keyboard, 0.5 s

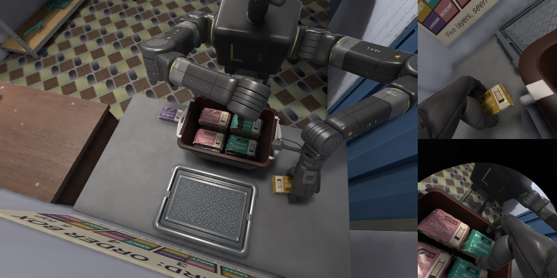R 92 517 319, 1 100 -9, 34 8 94, 40, tips 15 9 125, 16 83 125, 6 45 62, -10 43 56, -22 42 51. L 246 644 127, 1 99 12, 8 -12 99, 34, tips 15 -13 124, 15 -81 126, 6 -43 72, -10 -40 64, -21 -39 58. Base. Camera 666, -3 90 42, 100 4 0

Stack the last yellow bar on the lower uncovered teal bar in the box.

R> a88 r20 w33 i2 e38 l1 x1 thumb 0 2 0 middle 0 -1 11 ring 0 -1 8 little 0 -2 6 L> a3 r108 w1 e2 x16 thumb 0 -5 -2 index 1 7 -3 middle 0 0 -5 ring 0 0 -4 little 0 0 -3
